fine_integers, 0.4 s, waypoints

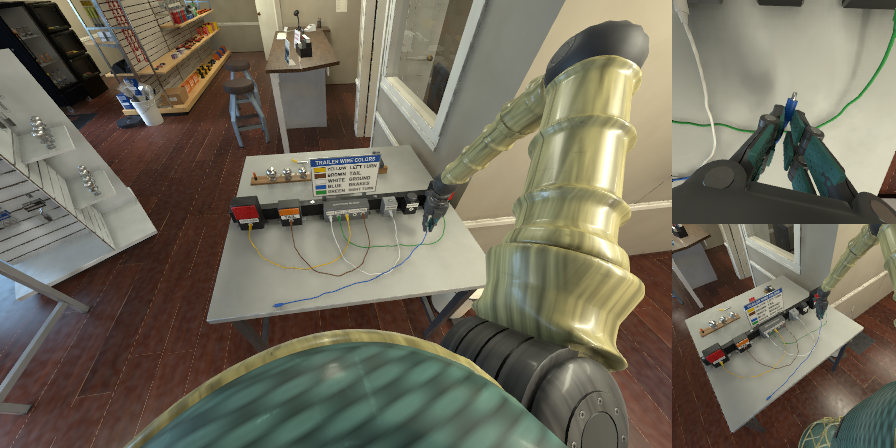R 568 -697 84, 0 0 -100, -55 -84 0, 11. Base. Camera 122 -35 842, 61 -29 -74, -43 -90 0
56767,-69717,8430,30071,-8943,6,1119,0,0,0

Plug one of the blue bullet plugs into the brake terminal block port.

62797,-72018,7469,30998,-4840,33,0,0,0,-2
